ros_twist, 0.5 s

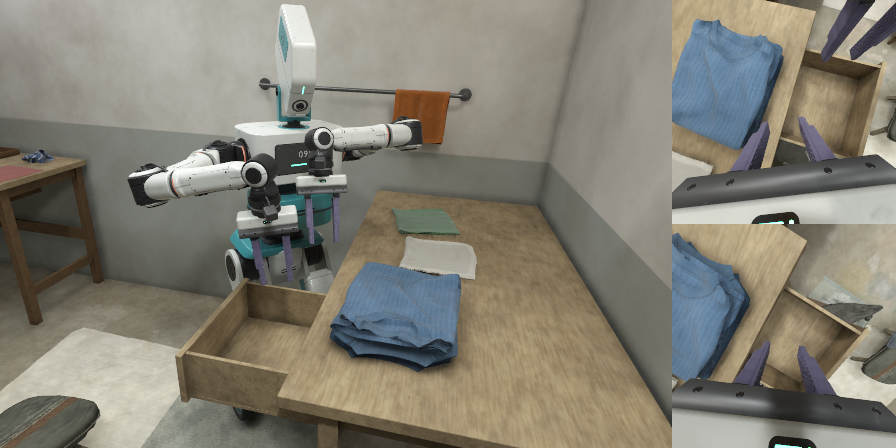R 492 -263 939, 2 11 -99, -40 -91 -11, 51. L 418 -91 970, 30 -9 -95, -37 -93 -2, 54. Base. Camera 1291 -625 1432, -77 51 -38, 54 84 3

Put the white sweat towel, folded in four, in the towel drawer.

right_twist: {linear: {x: 0.131, y: 0.081, z: 0.029}, angular: {x: -0.11, y: 0.07, z: 0.19}}
right_gripper: {position: 0.054}
left_twist: {linear: {x: 0.002, y: -0.091, z: -0.010}, angular: {x: -0.01, y: 0.03, z: 0.15}}
left_gripper: {position: 0.054}
cmd_vel: {linear: {x: 0.000, y: 0.000}, angular: {z: 0.000}}
